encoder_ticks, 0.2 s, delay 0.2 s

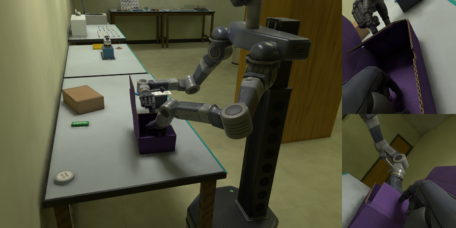R joints 54 40 -67 73 119 -82 -87, 457 -92 87, 0 72 -70, 0 70 72, 45, tips 15 5 124, 15 88 125, 6 44 74, -10 40 66, -22 39 59. L joints 45 73 -103 94 86 -44 -24, 456 65 18, 0 0 -100, -33 94 0, 16, tips 15 -25 124, 15 -70 125, 6 -43 74, -10 -40 66, -22 -39 59. Torso joints 541. Base. Camera 677 1198 677, -22 -89 -41, -97 23 2
2658,2506,1290,2882,3400,1111,1053,45,15,5,124,15,88,125,6,44,74,-10,40,66,-22,39,59,2557,2875,875,3122,3029,1548,1771,16,15,-25,124,15,-70,125,6,-43,74,-10,-40,66,-22,-39,59,541,0,0,2048

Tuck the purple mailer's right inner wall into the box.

2645,2571,1235,2971,3283,1187,1173,39,15,11,124,15,81,125,6,44,74,-10,40,65,-21,39,59,2558,2865,869,3114,3027,1554,1761,14,15,-28,124,14,-71,126,6,-43,74,-10,-40,66,-21,-39,59,541,0,0,2048
